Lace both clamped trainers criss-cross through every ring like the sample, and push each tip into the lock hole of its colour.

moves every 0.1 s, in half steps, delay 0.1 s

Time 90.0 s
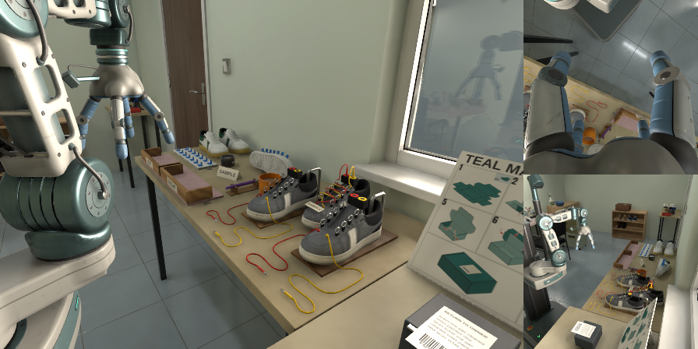C520 R420539412500600500470500595160t500407658i593500658m500593658r407500658e420480340

hold
B500500502
B501500507
B503500516
B505500524
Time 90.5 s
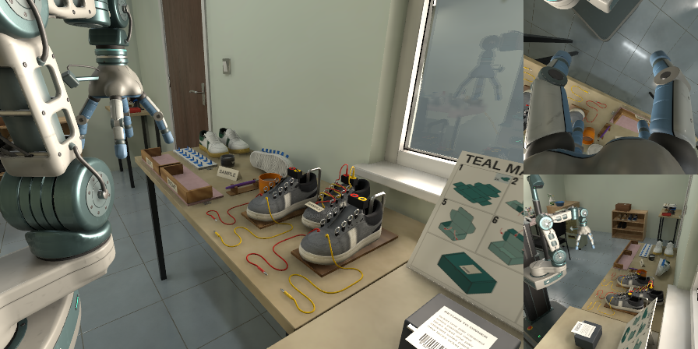C520 R419539412500600500469500595160t500407658i593500658m500593658r407500658e420480340

B506500531
B507500538
R498500499 B508500544
B510500550
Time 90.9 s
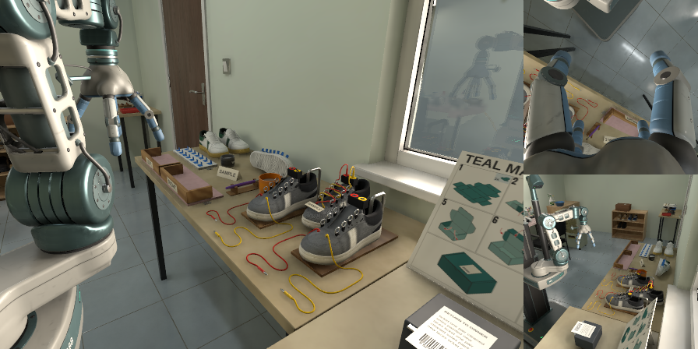C520 R411539417500600500459500591160t500407658i593500658m500593658r407500658e420480345

B511501556
B512501562
R497500501 B513501566
B513501569
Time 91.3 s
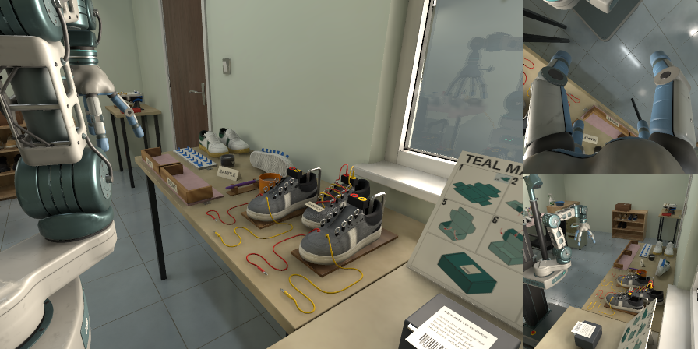C520 R397539422500600500443500582160t500407658i593500658m500593658r407500658e418480353

B514501573
B515501577
B515501579
B516501581
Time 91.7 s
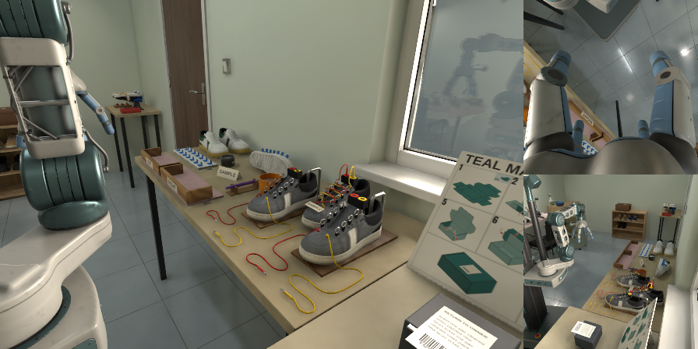C520 R377539426500600500426500567160t500407658i593500658m500593658r407500658e415480363

B516501582
B516501582
B515501581
B515501580
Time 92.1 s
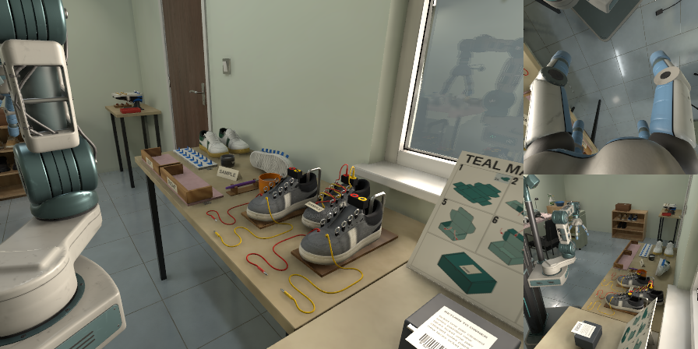C520 R356539425500600500412500547160t500407658i593500658m500593658r407500658e408480372

B515501578
B515501576
B514501572
B513501568
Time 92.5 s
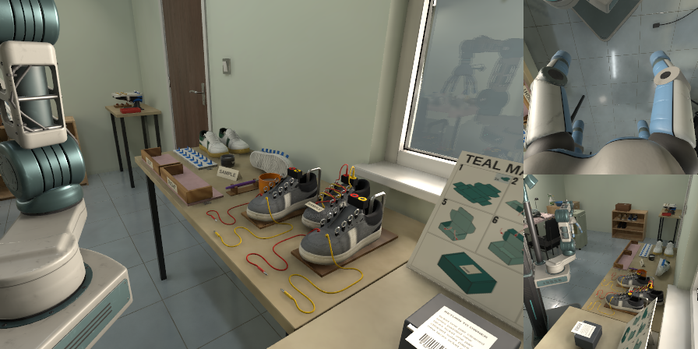C520 R337539418500600500403500524160t500407658i593500658m500593658r407500658e399480380

B512501563
B511501559
B511501553
B510501546
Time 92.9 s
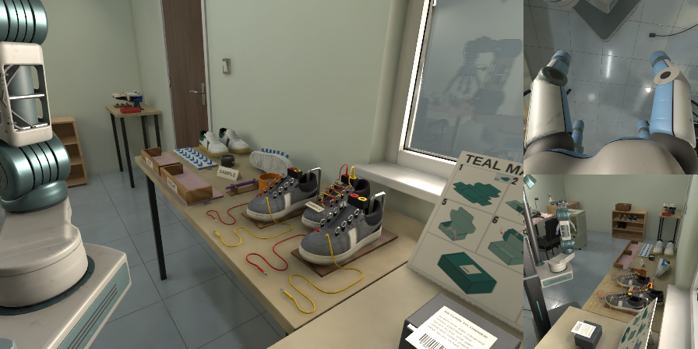C520 R322539410500600500400500505160t500407658i593500658m500593658r407500658e391480384

R502500502 B508501540
B506501533
B505501526
B504501519
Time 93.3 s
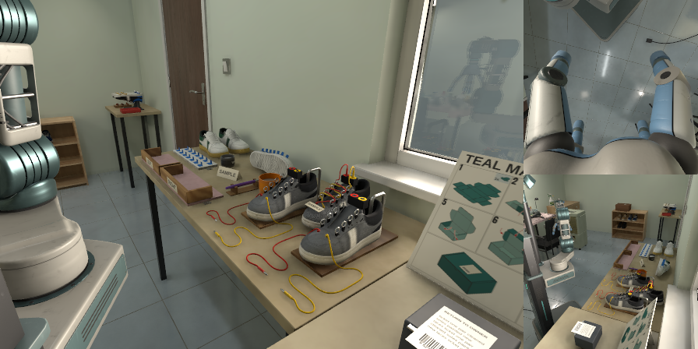C520 R315539403500600500400500493160t500407658i593500658m500593658r407500658e385480386

B502501512
R502498502
B502501494
R500500500 B506501483
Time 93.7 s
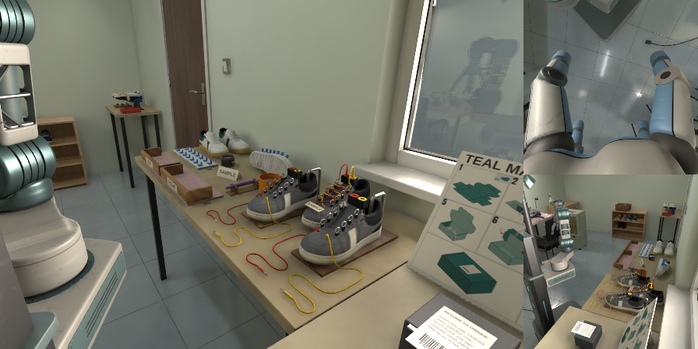C520 R313539402500600500400500490160t500407658i593500658m500593658r407500658e383480387

B511500469
R502500502 B515500456
R502500504 B518500446
B521499438
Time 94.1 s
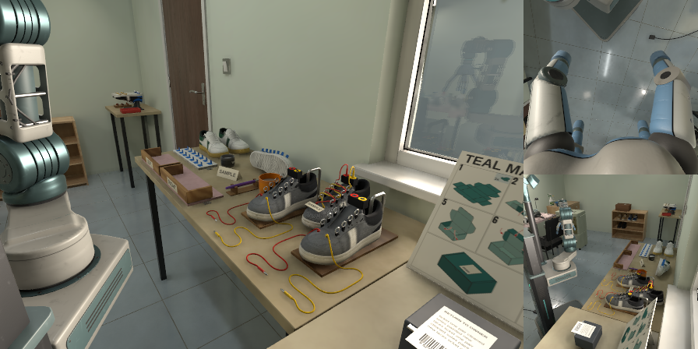C520 R319539415500600500400500500160t500407658i593500658m500593658r407500658e386480392

R500500502 B524499430
B527498424
R502500502 B528498420
B528498419
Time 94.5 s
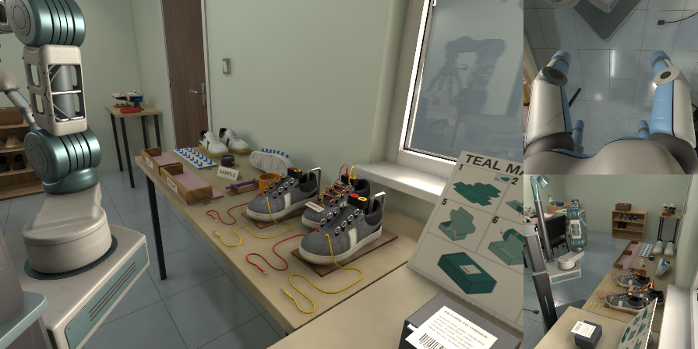C520 R335539442500600500402500520160t500407658i593500658m500593658r407500658e396480405

B528498421
B527498423
B525498427
B523498434
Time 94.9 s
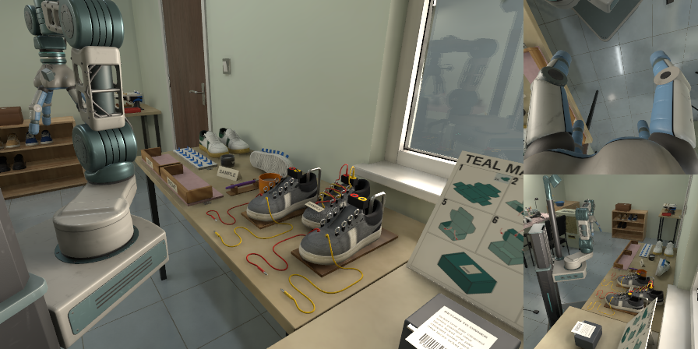C520 R360539466500600500409500542160t500407658i593500658m500593658r407500658e410480416

B520498444
B516499455
B512499467
R498500497 B508499479
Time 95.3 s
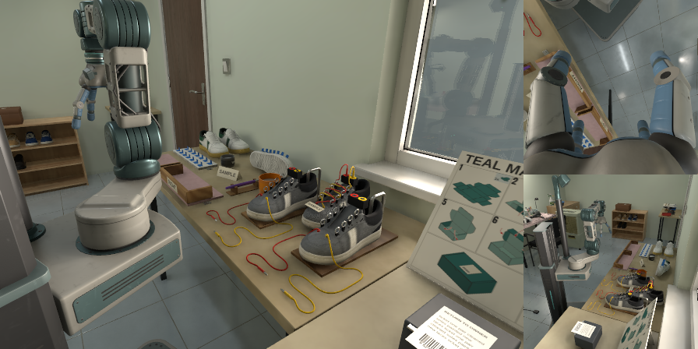C520 R380539479500600500417500556160t500407658i593500658m500593658r407500658e423480422

B504499491
R496498498
hold
hold
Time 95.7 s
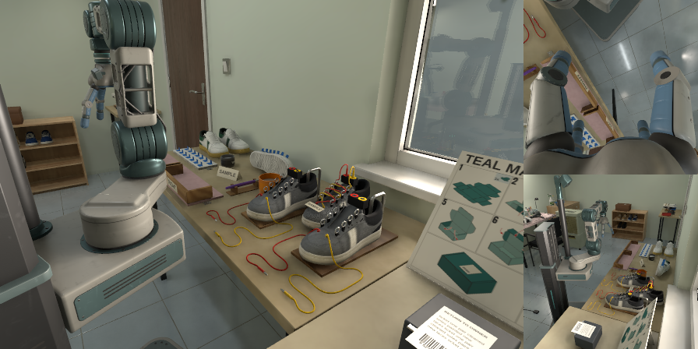C520 R383539481500600500419500559160t500407658i593500658m500593658r407500658e426480423

hold
hold
R500496500 B500500500
R500486500e500486500
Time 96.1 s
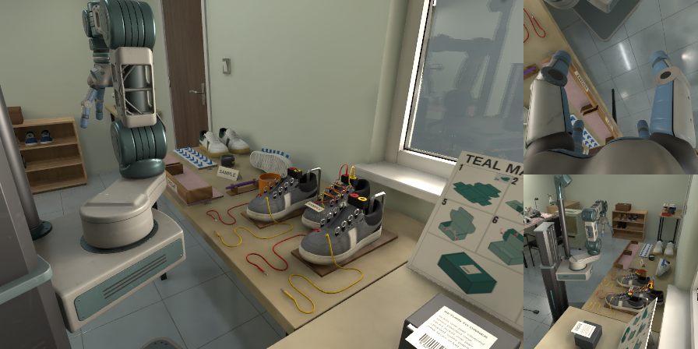C520 R382539481500600500419500558160t500407658i593500658m500593658r407500658e425480424

R500470500e500468500
R500456500e500458500
R500448500e500458500
R500452500e500458500
